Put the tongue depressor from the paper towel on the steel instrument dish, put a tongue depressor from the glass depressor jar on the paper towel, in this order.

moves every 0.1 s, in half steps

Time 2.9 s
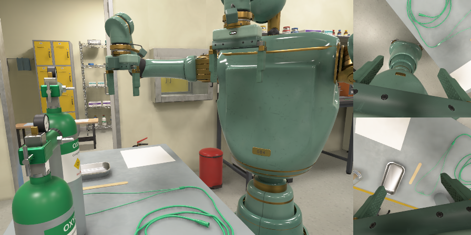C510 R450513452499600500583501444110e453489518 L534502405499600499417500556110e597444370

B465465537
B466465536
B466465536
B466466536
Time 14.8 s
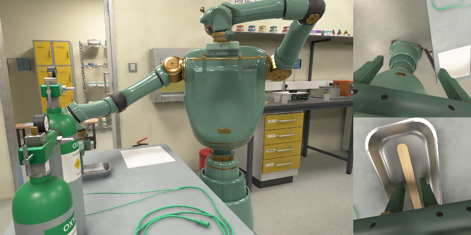C510 R406583453500600500468500595030e427527522 L537502468500600499401500514110e609444463

R499448501499500501500
R497432505494496502500e483478517
R485434516486490505500
R474446528477484507500
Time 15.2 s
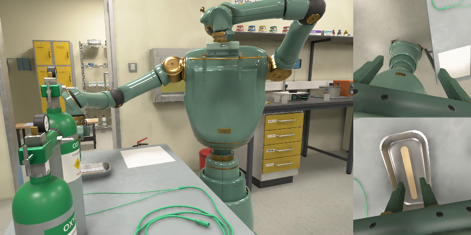C510 R404570455497600492463506593030e423523528 L537502467500600499401500514110e609444463

R468450536473480508500
R466450541473478508500e475452595
R467450538473478508500e488470586
R468452534474478507500e506508573
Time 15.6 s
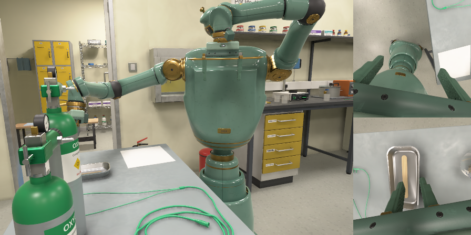C510 R397559463493595471447522582030e418514547 L537502468500600499401500514110e609445463

R465454539473480508500e522546561
R460454546473480508500e532562554
R459456550474480510500
R459458550474480510500
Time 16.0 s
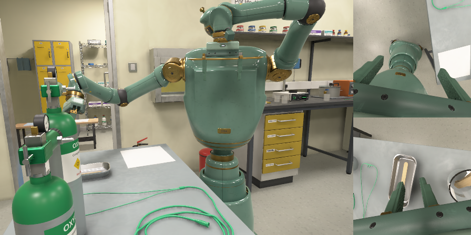C510 R389549473493586450433533566030e424525559 L537501468500600499401500514110e609445463

R459460550471480510500
R459464553471480510500
R459470553474480510500
R459474553473480508500
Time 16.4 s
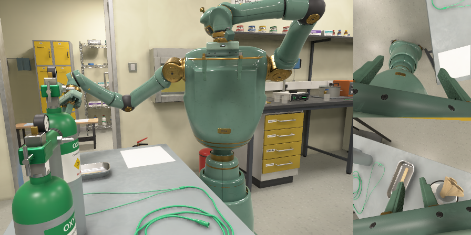C510 R380541485496573432421539547030e430533564 L537501468500600499401500514110e609445463

R460482554473480508500
R460488554471478510500
R462498550474480510500
R468508545477484507500e502512475
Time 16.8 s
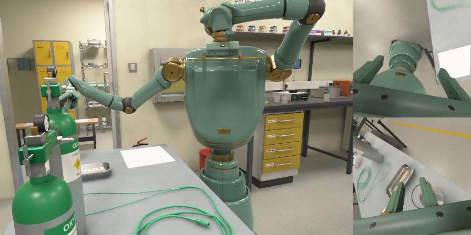C510 R371539496503558418412541526030e432536563 L537501468500600499401500514110e609445463

R469514541477484507500e499522423
R474526537478484509500e493516381
R480534526483486507500e485492387
R489528515488488505500e483478427
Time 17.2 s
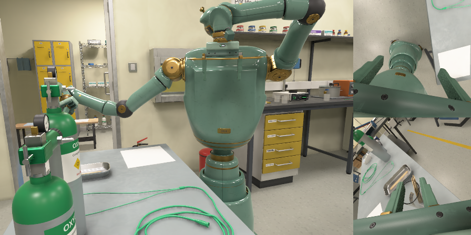C510 R366544504510544411408539508030e431538544 L537502467500600499401500514110e609444463

R495516507494492502500e488482462
Re495492486
R500502500
hold
hold
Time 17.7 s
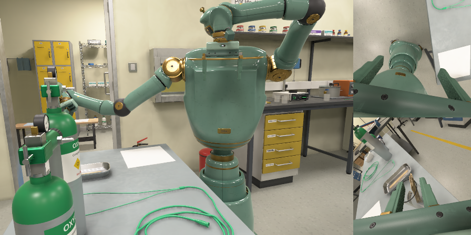C510 R366546504512543410408538506030e429535539 L537501468500600499401500514110e609444463

R506506498500502500500
R513514497500506500495
R519526494500508500500
R523536493500510500497
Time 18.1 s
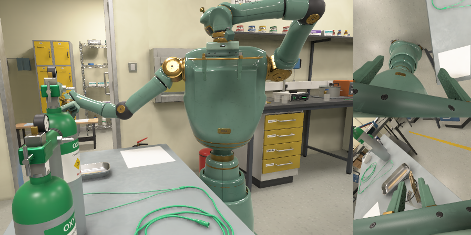C510 R368549503509543410408538509025e432540537 L537501468500600499401500514110e609445463

R522536491500508500500e530530471
R517528493e520516471
R512520495e510506478
R506512498e505500488
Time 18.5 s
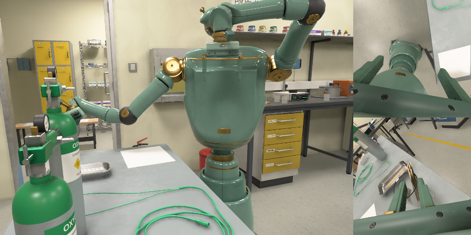C510 R372556502505543410408538513022e437545531 L537502468500600499401500514110e609445463

R503506500
hold
hold
R500498500
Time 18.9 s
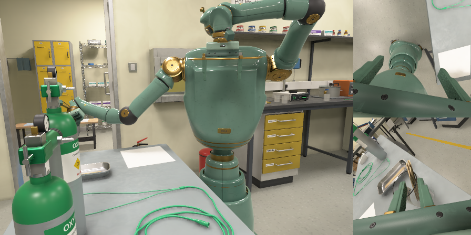C510 R372557502506543410408538512022e438544531 L537502468500600499401500514110e609444463

R500498500500500500494
hold
hold
hold
R500498500500500500484
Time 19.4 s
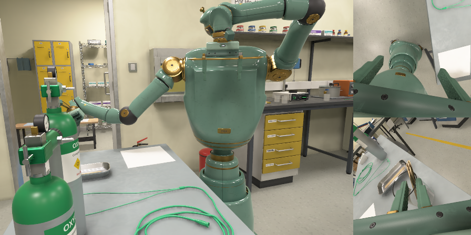C510 R372557501506543410408538512016e437544531 L537501468500600499401500514110e609444463

hold
hold
hold
R499492501
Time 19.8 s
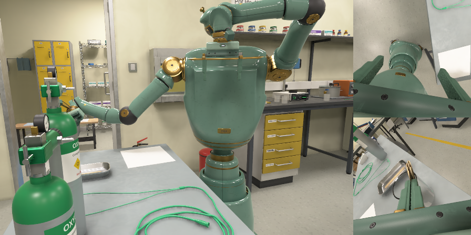C510 R372557501506543410408538512000e437544531 L537501468500600499401500514110e609444463

R494482502
R485462508e487492525
R478442511e478482538
R472422517e466466541
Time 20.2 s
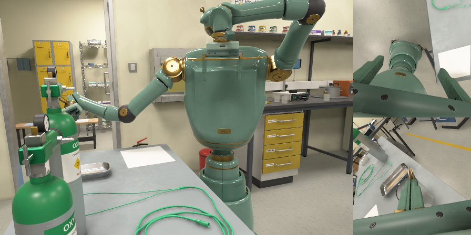C510 R369549503506543410408538513000e434542536 L537502468500600499401500514110e609445463

R466408519e458450537
R463402519e454440533
R463402519
R468406518501502499500
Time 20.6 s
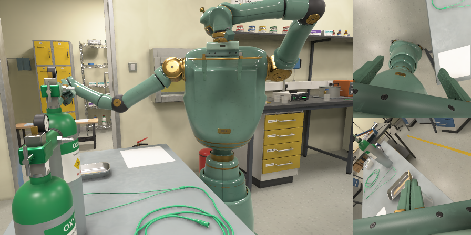C510 R361528507506543410409538512000e425529543 L537502468500600499401500514110e609445463

R482414516506502495500
R518448508515502487500
R557488501521502479500
R578522495526500475500e527538570
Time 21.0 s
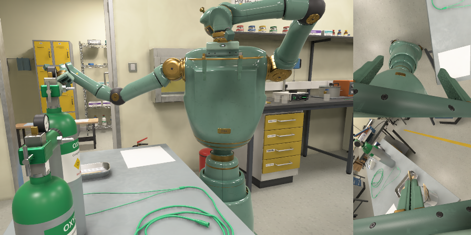C510 R364517509509552415413545518000e422524552 L537501468500600499401500514110e609445463

R585542497526500475500e532536576
R587550498524500473500e534530571
R587554498524500473500e532520566
R585558497526500472500
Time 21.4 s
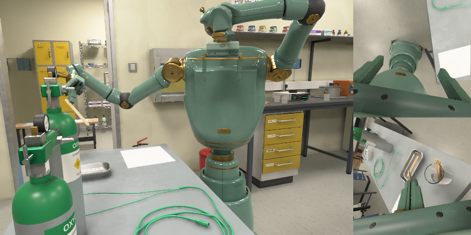C510 R382527507519565426423557530000e430530567 L537502468500600499401500514110e609445463

R587558498526500472500
R587560498526500472500
R585560499526498475500
R585560499526498475500
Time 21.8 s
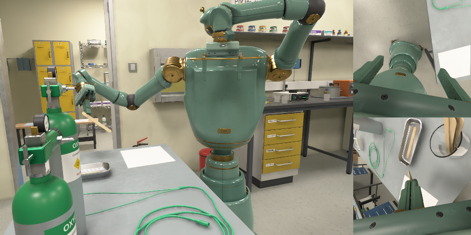C510 R400540506533573440435564542000e436533576 L537502468500600499401500514110e609444463

R584560498526500472500
R584558498526502472500
R584558498526500475500
R582558499526500475500e514510509
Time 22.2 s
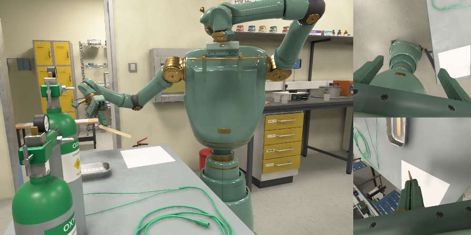C510 R419553505548575454449566555000e439534581 L537501468500600499401500514110e609444463

R582556499527500473500e512512505
R581556498527502473500
R580554496526502475500
R575548497523500477500
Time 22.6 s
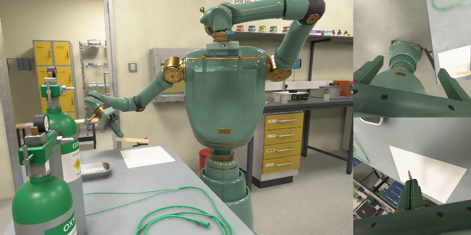C510 R436566504562572469463562569000e442536581 L537501468500600499401500514110e609444463

R565540498520500480500
R547528499515500484500
R528518499509500489500
R513508499
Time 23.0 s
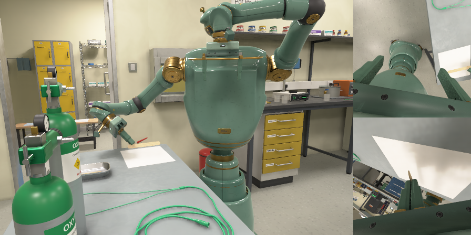C510 R447573504571567477470558576000e442538580 L537501468500600499401500514110e609444463

hold
hold
hold
R501512501
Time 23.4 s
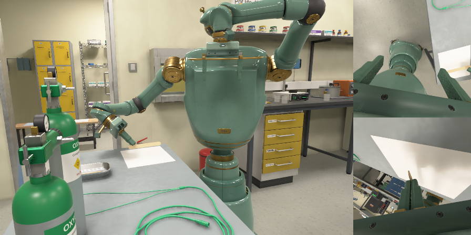C510 R447573504571567477470558576000e442538580 L537501468500600499401500514110e609445463

R501524501500502503500
R500532500
R500534500
R500526500
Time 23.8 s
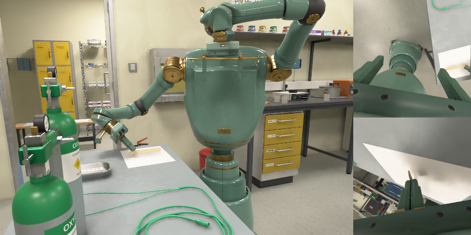C510 R447580504570567477470557576000e445541579 L537502468500600499401500514110e609445463

R500514500
R500506500
hold
hold
hold
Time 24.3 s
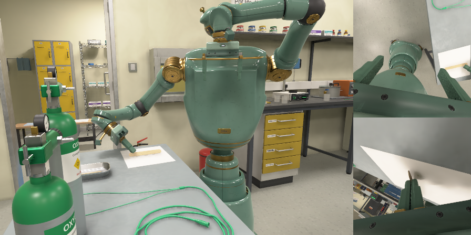C510 R447582503570568477470557576000e446542579 L537501468500600499401500514110e609444463

R501498501500500500514
R501500501500500500512
R500500500
hold
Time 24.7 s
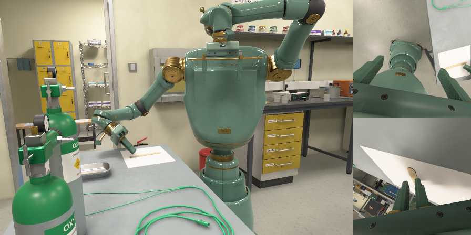C510 R447582503570568477470557576012e446542579 L537501468500600499401500514110e609445463

R500496503
R500492506
R497480508500500500503e499492508
R495464512e494482514
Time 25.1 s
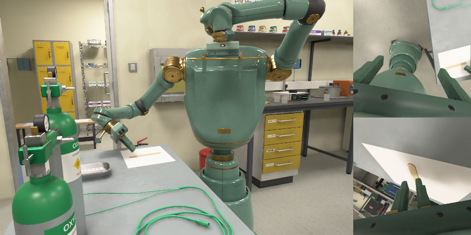C510 R447578505570568476470557576015e446541580 L537501468500600499401500514110e609444463

R497442511500500500517e482468519
R500416503e469456517
R503406497500500500513
R502412496
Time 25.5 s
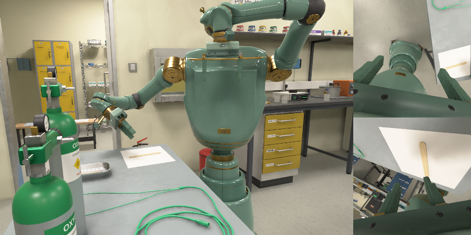C510 R447561505569568476470557576046e440533584 L537502468500600499401500514110e609445463

R502430496500498497504
R503452497
R501474499
hold
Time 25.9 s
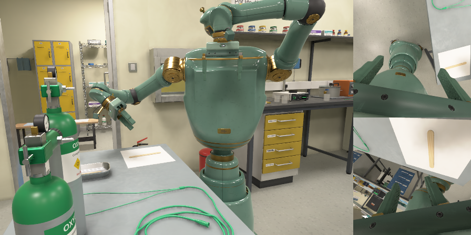C510 R447552505570568477470557576050e436526584 L537502468500600499401500514110e609445463

hold
hold
hold
hold
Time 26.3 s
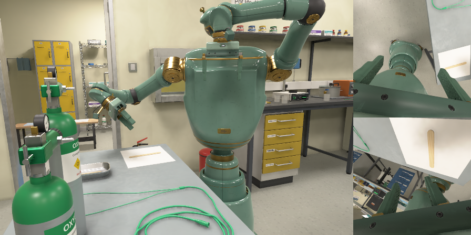C510 R447552505570568477470557576050e436526584 L537502468500600499401500514110e609445463

hold
hold
hold
hold
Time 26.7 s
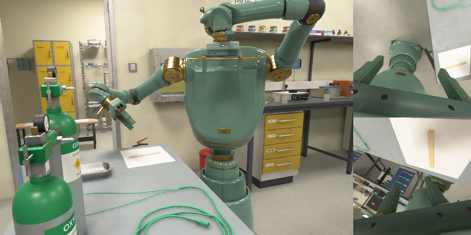C510 R447552505570567477470557576050e436526584 L537501468500600499401500514110e609445463

done
